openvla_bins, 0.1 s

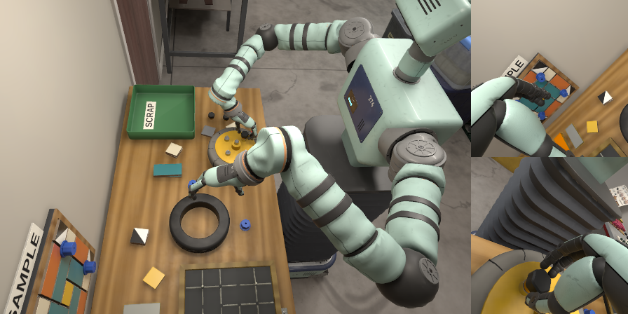R 34 -86 1139, -9 55 83, 91 39 -16, 32, tips 15 17 104, 21 62 105, 5 61 105. L -38 76 657, -8 56 83, 99 -1 11, 81, tips 13 10 103, 20 -89 104, 5 -89 105. Base. Camera 1898, 9 -56 -83

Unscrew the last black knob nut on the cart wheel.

128 128 128 125 152 163 101 128 128 128 128 128 128 128 128 128 128 128 128 128 128 128 255 128 128 128 128 128 128 128 128 128 128 128 128
